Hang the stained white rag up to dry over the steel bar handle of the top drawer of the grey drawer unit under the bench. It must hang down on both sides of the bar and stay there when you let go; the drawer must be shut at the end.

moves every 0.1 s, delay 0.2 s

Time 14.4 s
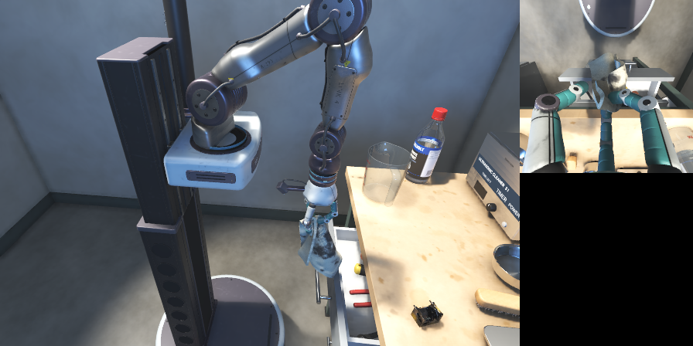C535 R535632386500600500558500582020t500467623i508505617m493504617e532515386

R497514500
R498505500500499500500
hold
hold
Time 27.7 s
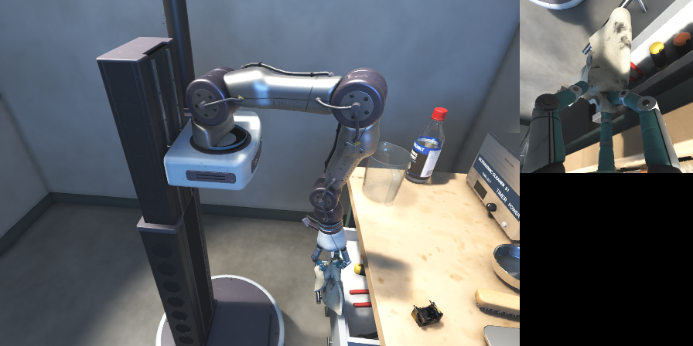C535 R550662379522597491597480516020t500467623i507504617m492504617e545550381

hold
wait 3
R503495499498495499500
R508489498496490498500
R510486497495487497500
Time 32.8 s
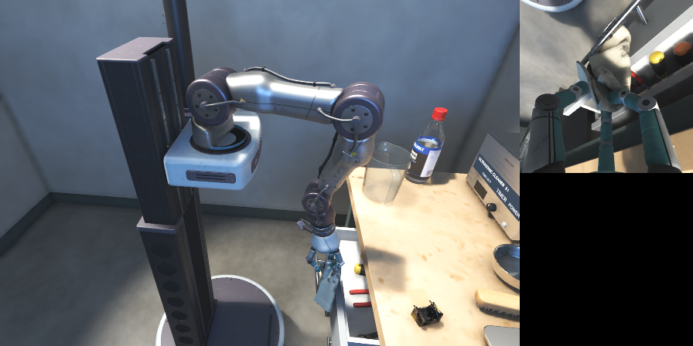C535 R548667384523597492596479517020t500467623i507504616m492504617e547555383

R502501523502494505500
R501501515
hold
hold
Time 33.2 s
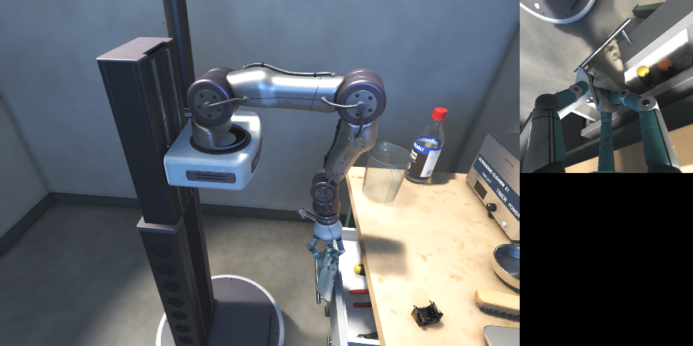C535 R549666392516599496596485523020t500467623i508504617m492504617e549552392

hold
hold
hold
hold
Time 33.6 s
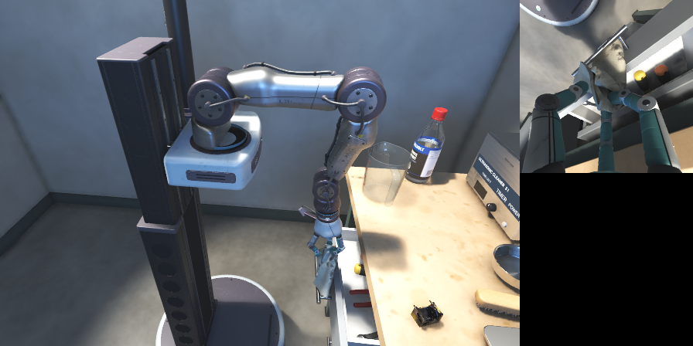C535 R549666394515599497596486524020t500467623i508504617m493504617e550552393

hold
hold
hold
R498511501500499500500
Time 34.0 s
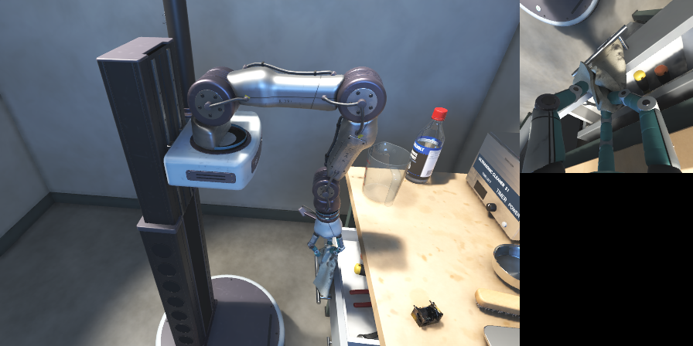C535 R549666394515599497596486524020t500467623i508504617m493504617e550552393

R498521503500497500500
R497527505500496501500
R497527505500497500500
R495526505500497500500
R491524505500496500500
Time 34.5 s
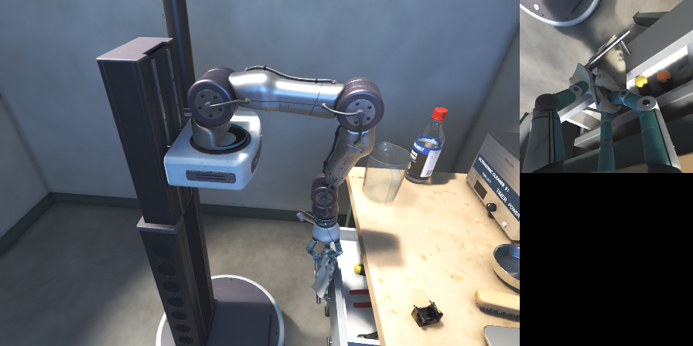C535 R549674396515599497595487528020t500467623i508504617m493504617e550562395

R484518506500496500500
R478513506500497500500
R475511505500497500500
R475512504500497500500
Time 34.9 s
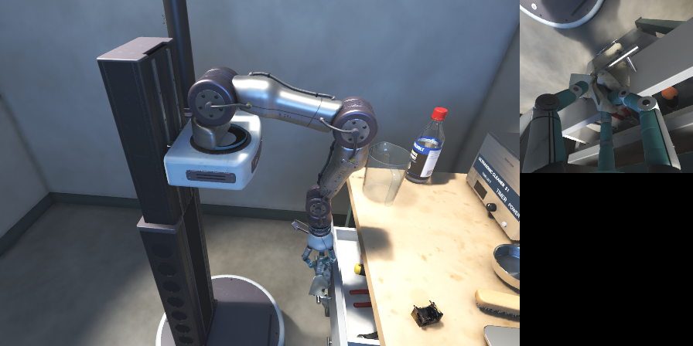C535 R545682398515599497594487532020t500467623i508504617m493504617e550569396

R476515503500497500500
R479518503499497499500
R483521501499497498500
R487523501499497498500
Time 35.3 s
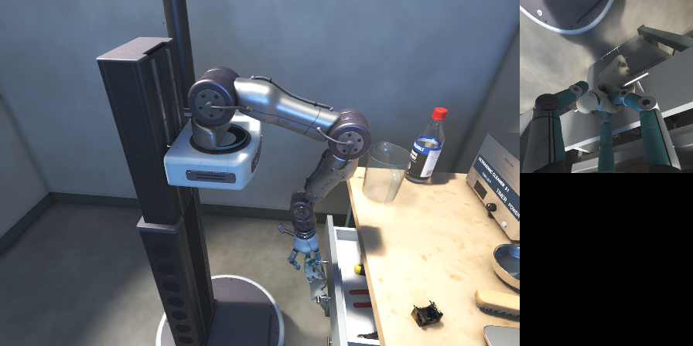C535 R535688400515599497592487536020t500467623i508504617m493504617e548580397

R492525500499497497500
R496526500499497497500
R500524499499498497500
R502521499499499497500
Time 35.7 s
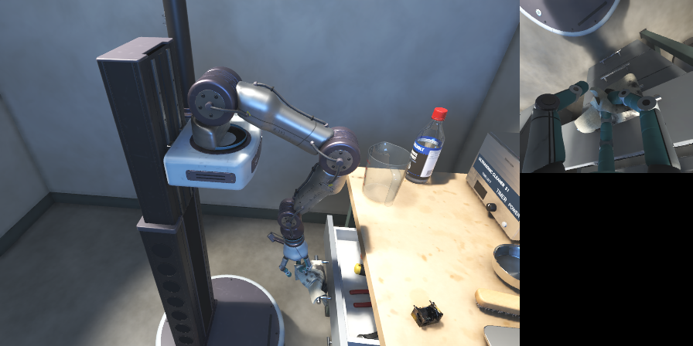C535 R531696400518598497590485540020t500467623i508504617m493504617e545588397

R502513499
hold
hold
hold
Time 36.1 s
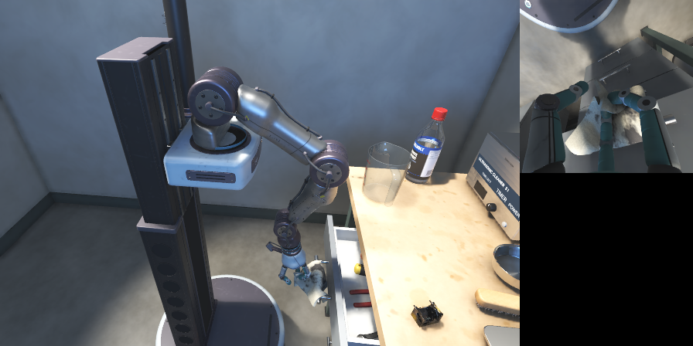C535 R531705400522598496589482542020t500467623i508504617m493504617e541596398

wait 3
R502505498501507498500
R505511497502513496500
R507515496503517495500
R506514496503516495500
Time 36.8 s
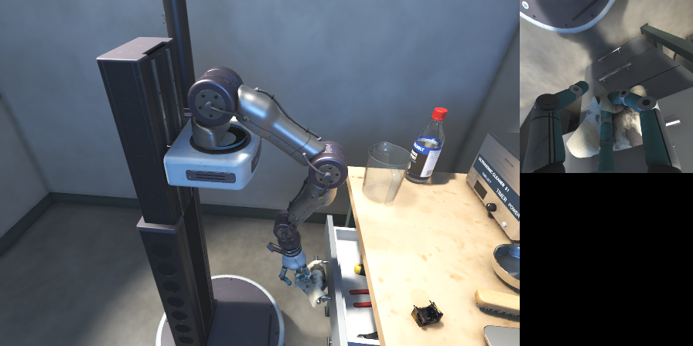C535 R532707400524597496592479534020t500467623i508504617m493504617e540598397

R504509497502511497500
hold
hold
hold
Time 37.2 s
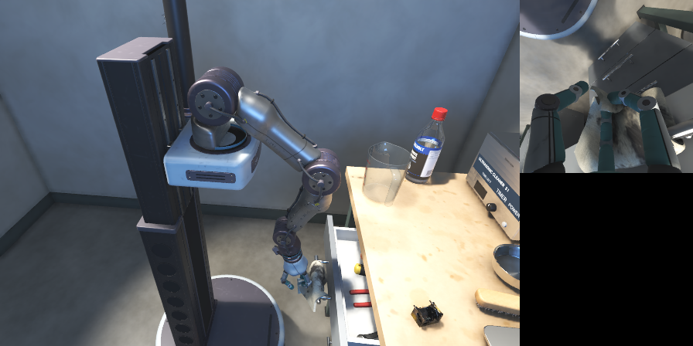C535 R534711399527596495595474519020t500467623i508504616m492504617e537601397

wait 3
R499500500t500504500i521512507m479512507
Ri524514508m475514508
R499500500500500500500t500504500i527515507m473515507
R498499500i509505502m491505502
R491495500500499501500i498499499m502499499
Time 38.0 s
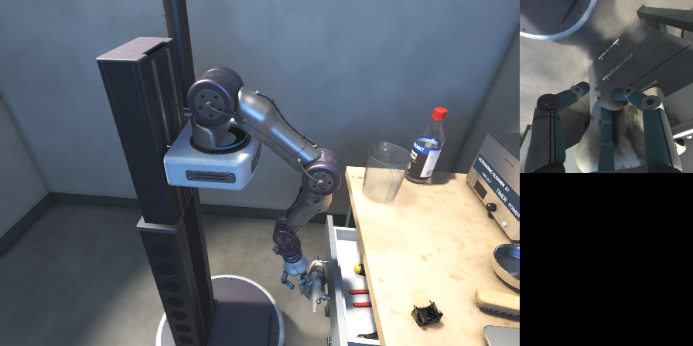C535 R534711399527596495595474519036t500470623i519511622m481511622e537602397

R484490497499497503500i494496499m506496499
R478484486496492504500m505497499
R477481474493488504500
R482481464491485503500
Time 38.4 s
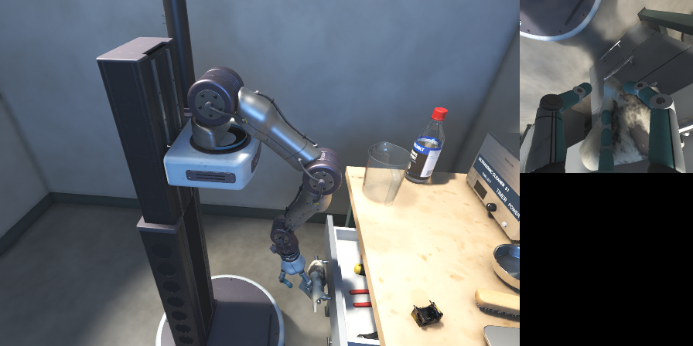C535 R531709399526597495595476521047t500472623i527516624m473516624e538601396

R487483459490484503500
R490485458489483503500
R492486459489482503500
R495488462489482503500
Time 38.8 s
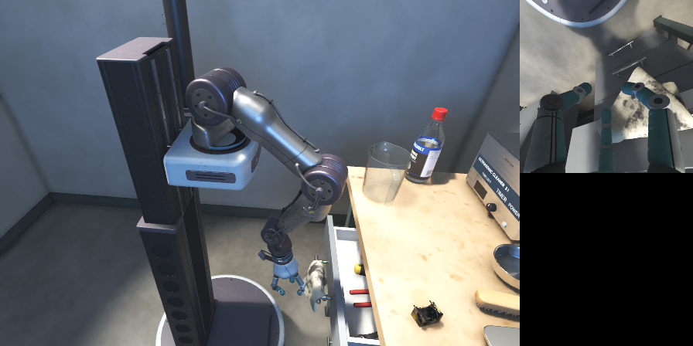C535 R524702387523597489590483541044t500472623i525515623m475514623e536596381

R499489465489483502500
R506492469489484500500
R514494473488484498500
R523497477487485495500
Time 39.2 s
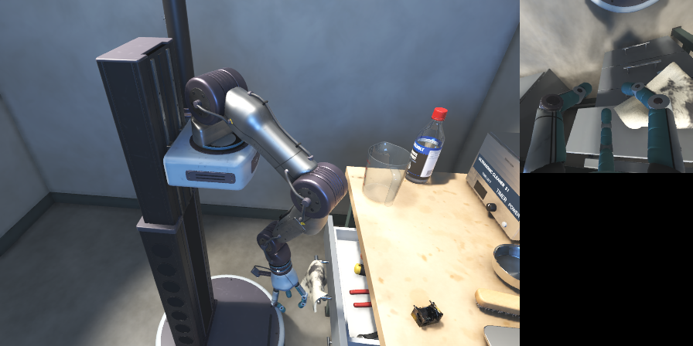C535 R523696372524595481578494563044t500472623i525515623m475514623e529591366

R527499482487487494500
R519500489492491495500
R508500496
hold
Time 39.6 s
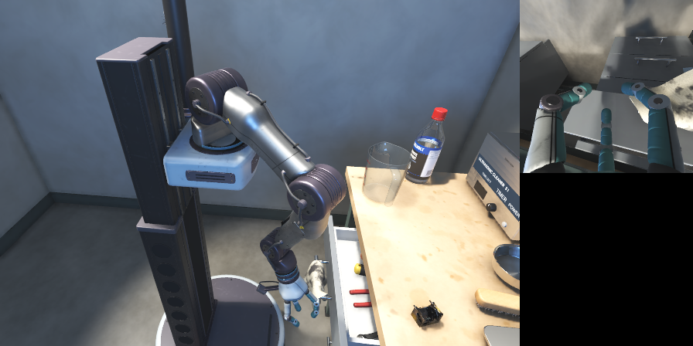C535 R531695363533590471563502578044t500472623i525515623m475514623e528590365

hold
R500500500500500500500
R504500497499500499500
R512501492498500497500
R517502490498500496500
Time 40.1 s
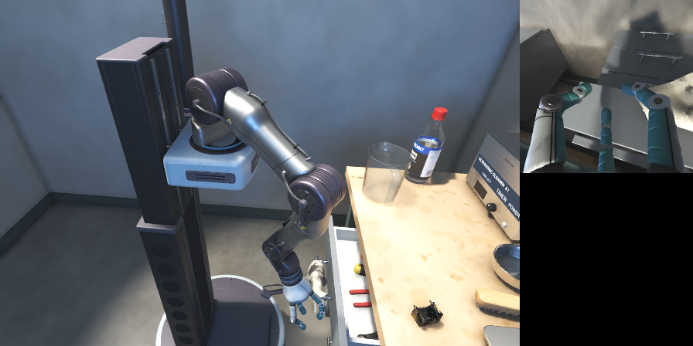C535 R533695362536588470560503580044t500472623i525515623m475514623e528591365

R517502490498500496500
R516501492498500496500
R517500495499499496500
R522500496499498497500
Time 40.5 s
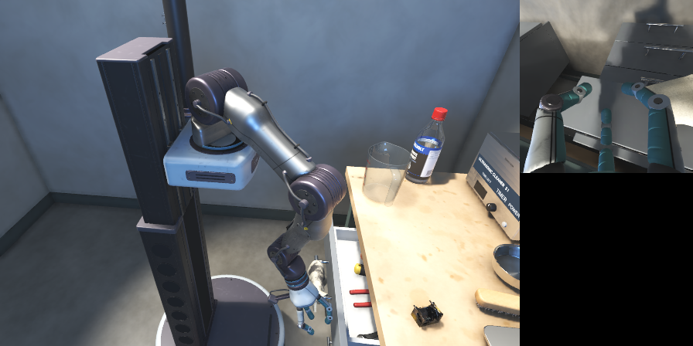C535 R540696358540585467560503580044t500472623i525515623m475514623e529592366

R529502495499498496500m495503501
R533502494499498496500
R535502494500498496500m492505502
R533502495500498496500m492505502
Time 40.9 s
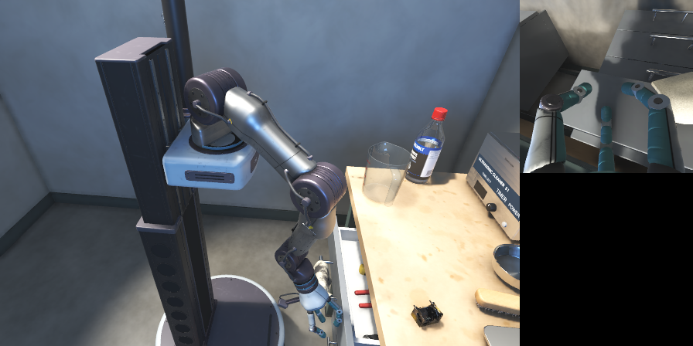C535 R549696357546582466559500581040t500472623i525515623m480511622e531592370

R531501495500499496500m491505502
R526501496500499496500m491505501
R521500497
R515500498500500498500
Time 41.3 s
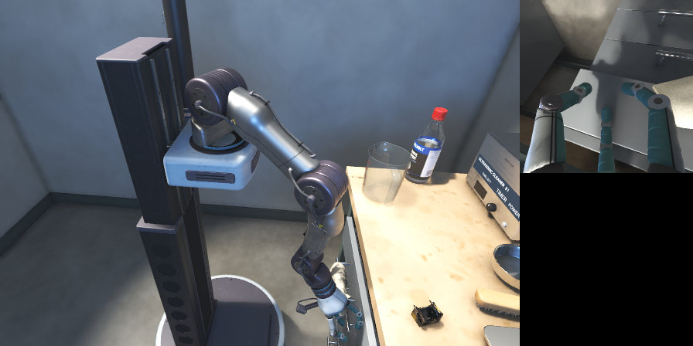C535 R561697355550580467557497582042t500472623i525515623m478513623e532594373

R507500499500500499500m493504501
R501500500m501499500
Rm504498500
Rm505497499
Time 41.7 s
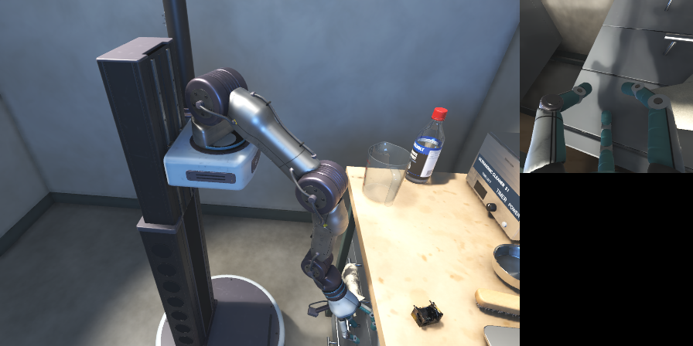C535 R566697354552579468557496582047t500472623i525515623m471517624e533595374

hold
hold
hold
hold
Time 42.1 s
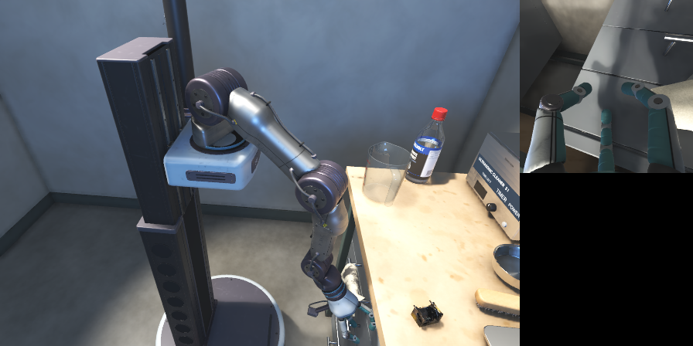C535 R566697354552579467557496582045t500472623i525515623m474515623e533595374

hold
hold
hold
hold
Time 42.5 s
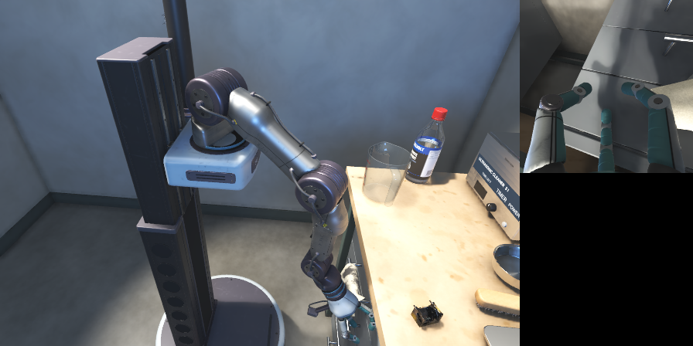C535 R566697354552579467557496582044t500472623i525515623m475514623e533595374

hold
R486494501500500502500
R471488503501501505500
R460484505502502507500
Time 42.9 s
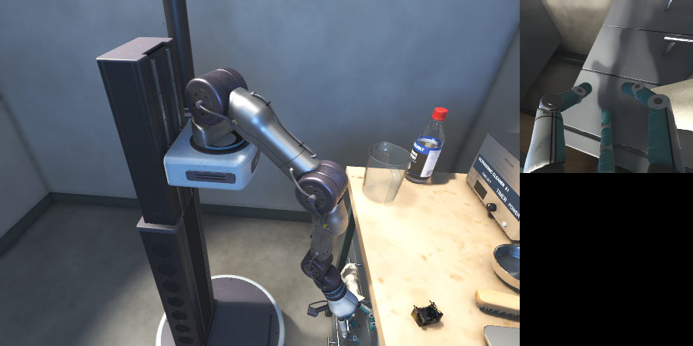C535 R566697354552579467557496582044t500472623i525515623m475514623e533595374

R457483505502502508500
R456483505502502508500
R459483504502502507500
R473489502501502504500
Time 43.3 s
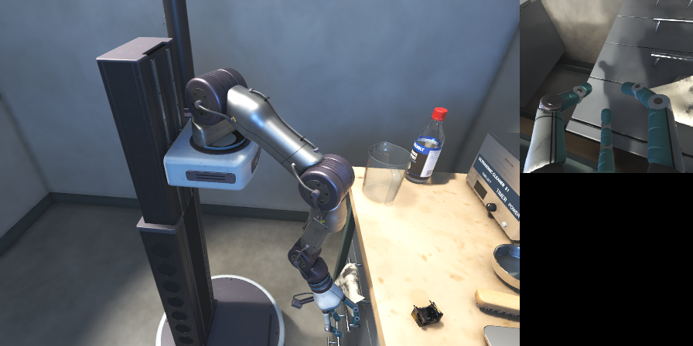C535 R553692356545583468558500581044t500472623i525515623m475514623e533587369

hold
hold
hold
R499500500
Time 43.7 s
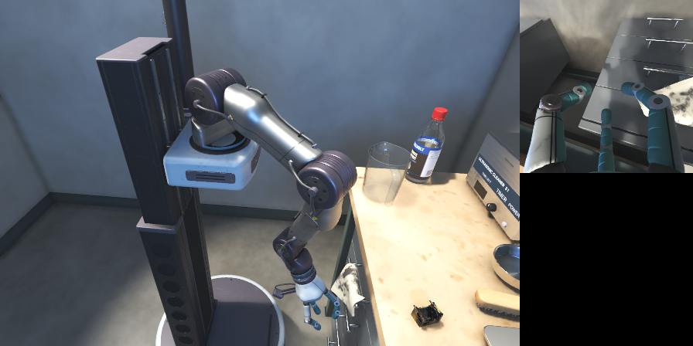C535 R541687357539586468560502580044t500472623i525515623m475514623e532583364

hold
hold
hold
hold
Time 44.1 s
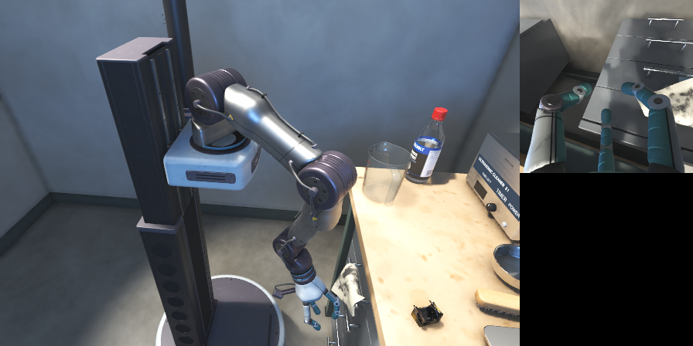C535 R541687357539586468560502580044t500472623i525515623m475514623e532583364

hold
hold
hold
hold
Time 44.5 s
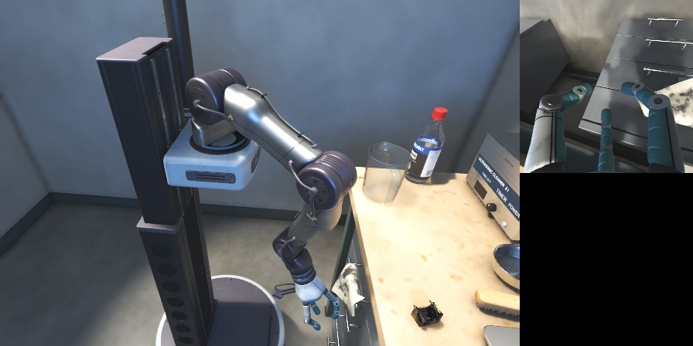C535 R541687357539586468560502580044t500472623i525515623m475514623e532583364

hold
hold
hold
hold
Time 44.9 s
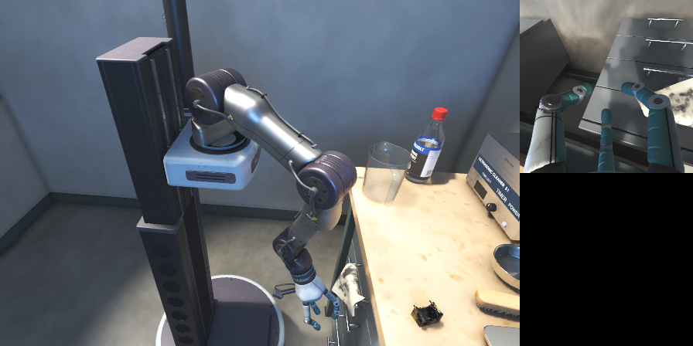C535 R541687357539586468560502580044t500472623i525515623m475514623e532583364

done
